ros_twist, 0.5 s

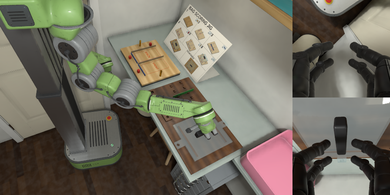R 610 -409 964, 42 11 -90, -25 97 0, 37, tips 18 -27 147, 18 27 146, -18 27 147, -18 -27 147. L 169 240 601, -2 14 -99, -84 53 9, 29, tips 18 23 147, 18 -22 147, -18 -22 147, -18 23 147. Base. Camera 166 -769 1817, 18 55 -81, 98 -20 8

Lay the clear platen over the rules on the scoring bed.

right_twist: {linear: {x: 0.001, y: -0.001, z: -0.043}, angular: {x: 0.00, y: 0.00, z: 0.00}}
right_gripper: {position: 0.038}
right_thumb: {thumb_x: 0.000, thumb_y: 0.000, thumb_z: 0.000}
right_index: {index_x: 0.000, index_y: 0.000, index_z: 0.000}
right_middle: {middle_x: 0.000, middle_y: 0.000, middle_z: 0.000}
right_ring: {ring_x: 0.000, ring_y: 0.000, ring_z: 0.000}
left_twist: {linear: {x: 0.000, y: 0.000, z: 0.000}, angular: {x: 0.00, y: 0.00, z: 0.00}}
left_gripper: {position: 0.029}
left_thumb: {thumb_x: 0.000, thumb_y: 0.000, thumb_z: 0.000}
left_index: {index_x: 0.000, index_y: 0.000, index_z: 0.000}
left_middle: {middle_x: 0.000, middle_y: 0.000, middle_z: 0.000}
left_ring: {ring_x: 0.000, ring_y: 0.000, ring_z: 0.000}
cmd_vel: {linear: {x: 0.000, y: 0.000}, angular: {z: 0.000}}
